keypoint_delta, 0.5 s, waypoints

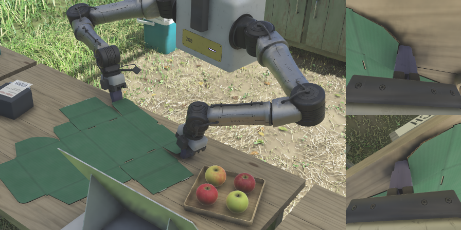R -198 1032 1731, 17 96 -22, 59 -28 -76, 0. L 59 1032 1396, -17 96 22, 59 28 -76, 0. Base. Camera 1846, 1 54 84, 100 -1 0

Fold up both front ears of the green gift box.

R516462479509497487508494488 L484462521494497508489492514 B500500500
